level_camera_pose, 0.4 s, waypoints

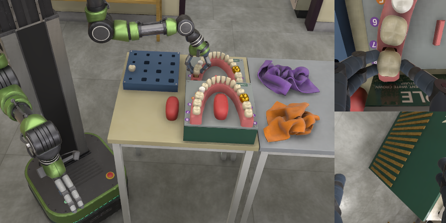R -290 990 610, 33 85 -41, 53 -53 -67, 126, tips 0 -75 146, 12 74 147, -12 74 147. L 146 1072 1334, -1 100 -1, 98 1 -18, 25, tips 0 21 145, 12 -22 146, -12 -22 147. Base. Camera 1153, 1 71 70, 100 -1 0
R427748402533585459553447433126t500500500i500500500m500500500 L537768584499600499598501482025t500500500i500500500m500500500 B500500500

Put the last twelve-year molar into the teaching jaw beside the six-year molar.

L536775583500600500598500482011t500482493i500514496m500515495
